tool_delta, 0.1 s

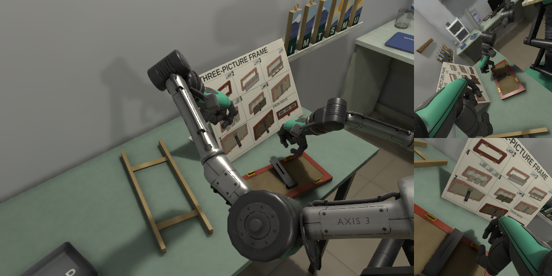R 249 692 764, -1 100 -1, -49 0 87, 5, tips 17 32 106, 18 62 107, 6 43 75, -10 41 66, -21 39 60. L 21 510 623, 0 100 1, -77 0 -63, 22, tips 16 -21 106, 17 -72 108, 7 -43 74, -10 -40 66, -22 -39 59. Base. Camera 743, 0 64 76, 100 0 0

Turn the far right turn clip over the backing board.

R499500503500500500501t500499500i500500500m500501499r500500500l500499500 L500500500500500500501t500500500i500500500m500499499r500500500l501500500 B500500500
